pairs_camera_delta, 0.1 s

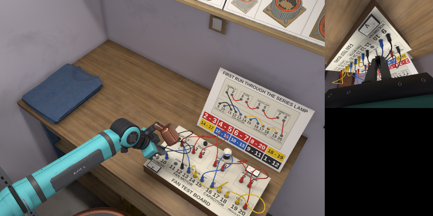R 0 166 1190, 57 37 74, -35 -70 62, 10. Camera 1153, -1 -66 -75

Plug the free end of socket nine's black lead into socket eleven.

position x=+30 y=+22 z=+3 rotation rx=+3.7 ry=-1.0 rz=-11.8 grip=-10
